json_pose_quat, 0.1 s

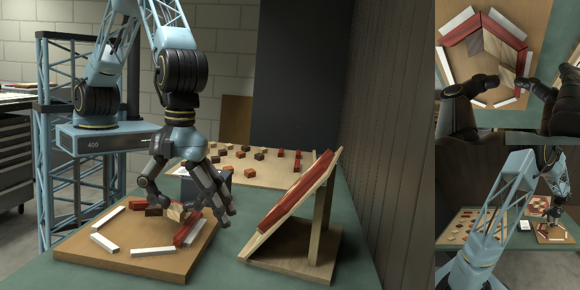R 780 -109 66, 0 0 -100, 79 61 0, 26, tips 0 -26 158, 30 108 169, 0 23 160, -30 108 170. Base. Camera 1388 -509 361, -76 62 -21, 62 78 6
{"arm": {"position": [0.780, -0.109, 0.066], "rotation": [0.002, -0.439, -0.898, -0.001], "gripper": 0.026, "thumb": [0.000, -0.026, 0.158], "index": [0.030, 0.108, 0.169], "middle": [0.000, 0.023, 0.160], "ring": [-0.030, 0.108, 0.170]}, "base": [0.000, 0.000, 0.000]}

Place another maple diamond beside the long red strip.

{"arm": {"position": [0.782, -0.111, 0.061], "gripper": 0.011, "thumb": [0.000, -0.025, 0.157], "middle": [0.000, 0.020, 0.159]}}
